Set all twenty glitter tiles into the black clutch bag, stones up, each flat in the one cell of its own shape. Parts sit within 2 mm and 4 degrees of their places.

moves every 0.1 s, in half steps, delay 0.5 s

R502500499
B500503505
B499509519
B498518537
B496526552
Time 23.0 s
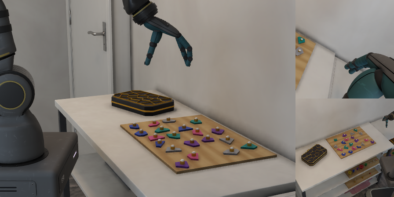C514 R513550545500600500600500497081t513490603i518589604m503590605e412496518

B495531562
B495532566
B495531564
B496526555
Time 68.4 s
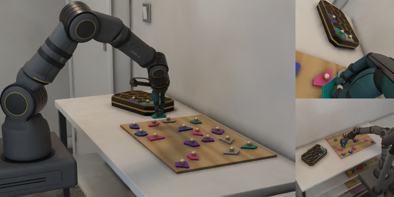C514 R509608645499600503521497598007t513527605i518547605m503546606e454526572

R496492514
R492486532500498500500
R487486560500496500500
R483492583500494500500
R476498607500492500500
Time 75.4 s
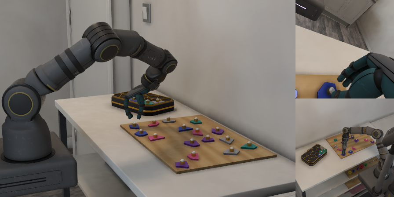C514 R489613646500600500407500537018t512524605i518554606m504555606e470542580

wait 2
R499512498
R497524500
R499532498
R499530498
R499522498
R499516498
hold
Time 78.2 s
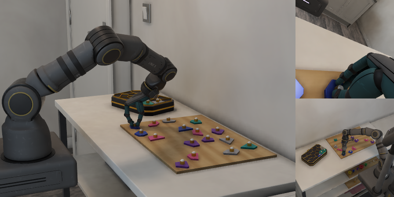C514 R489620646500600500407500537007t513528604i518546605m503548605e471545581

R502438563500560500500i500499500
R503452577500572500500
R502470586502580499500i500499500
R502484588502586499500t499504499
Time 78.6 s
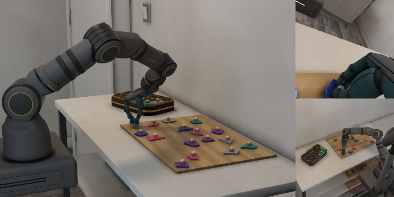C514 R489614648500600500410500543006t513528604i518545604m503548605e469542581

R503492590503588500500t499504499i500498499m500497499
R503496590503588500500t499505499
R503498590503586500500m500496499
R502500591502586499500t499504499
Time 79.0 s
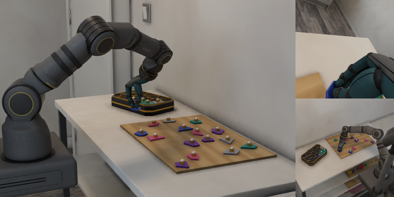C514 R489605660500600499432501573004t513529604i518544604m503548605e465537582

R502500591502588499500
R502500591502588499500i500499500m501495498
R502498591502588499500
R503498593500586497500
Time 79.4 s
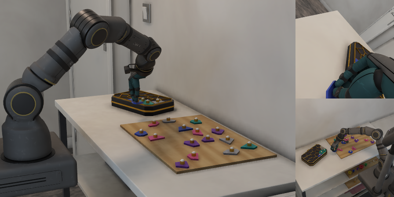C514 R489604675499600499475501597003t513530604i518542603m503549605e459533588

R503496593500586497500
R503496593502586496500
R504496587502582496500
R502498578501574494500
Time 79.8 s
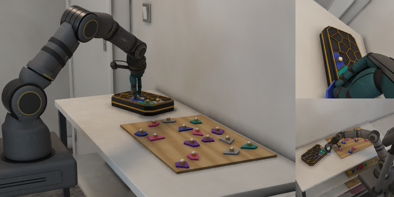C514 R489605690499600499524501597002t513530604i518541604m503548606e450531600

R501504561501560494500
R500510544499544496500
R499514527500528497500
hold
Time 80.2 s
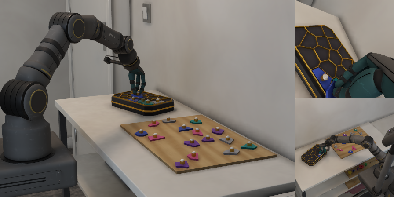C514 R490605705498600499566502575002t513530604i518541604m504548606e439538617

hold
R501500502
hold
hold
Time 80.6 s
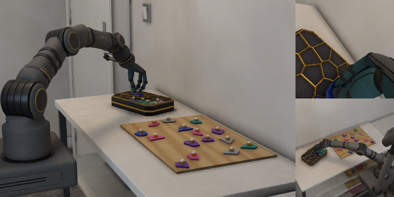C514 R490606714499600499585501553002t513530604i518541604m504548606e435551627

hold
R500500500
R503504503500498500500
R501510504
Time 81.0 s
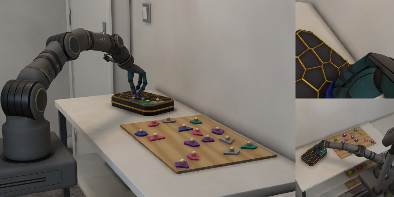C514 R490607714500600500586500551002t513530604i518541604m504548606e435553628

R503514503
R501518502
R502520499t498504499m500494497
R502518499
R500514497
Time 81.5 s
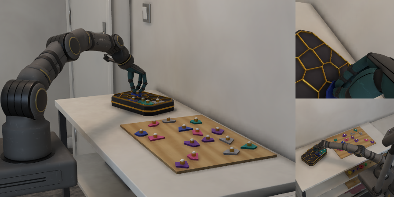C514 R490607715500600500586500551002t513530604i518541604m504548606e435554629

R500510497
R500506497
R502504499
hold
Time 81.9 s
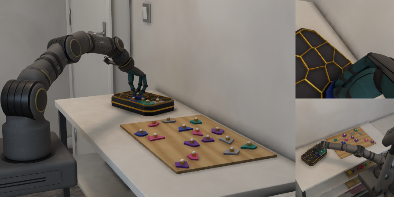C514 R490610715500600500586500552003t513529604i518541604m503548605e435555629

hold
hold
Rt498504499m500497499
R500498497t499501500m500499500
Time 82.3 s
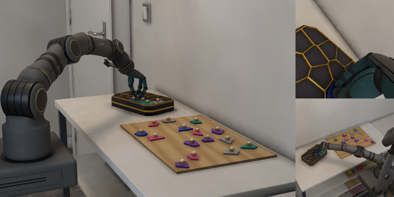C514 R490612715500600500586500552003t513529604i518541603m503548605e435555629

Rt500499500i500501500m500501500
Rt500499500i500502500m500501500
Rt500498499i500503500m500502499
R502496499t500497500i500503501m500502500
R502484499t500495500i500507501m500505500
R503468497i500509501
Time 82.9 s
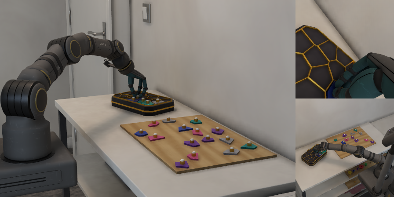C514 R490612715500600500586500552003t513529605i518541603m503548605e435556629

R511458486502498499500t500499500i500508501
R523456468500496500500i500506501
R544468444500492500500
R562480421500490500500
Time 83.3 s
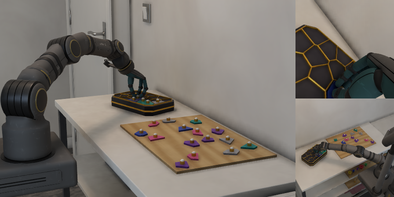C514 R490612715500600500586500552008t513526604i518544604m503550605e435555629

R579492400500486500500i500501500
R592496385500484500500
R597498375500484500500
R600498373500484500500
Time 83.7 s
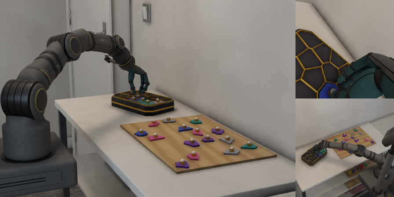C514 R492606713500600500585500553017t513524604i518553605m503554605e436549626

R602498371500482500500
R602498371500482500500
R601498370500482500500
R602498371500482500500
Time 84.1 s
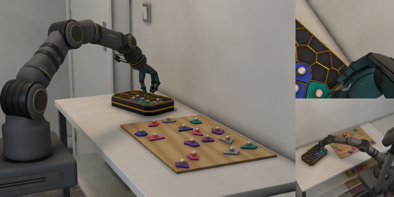C514 R505604697500600500581500559017t513525604i518554605m503554605e442538616

R602500371498482501500
R603502370498482501500
R603514370500484500500
R600528373500484500500
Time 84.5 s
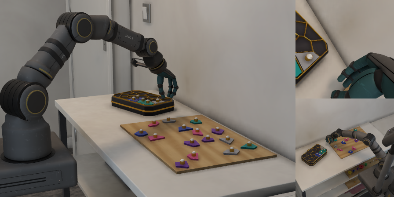C514 R522604676500600500574500567017t513525604i518554605m503554605e451534603

R592538385501484502500
R577540402501486502500
R558536425502490499500
R540528447502494499500
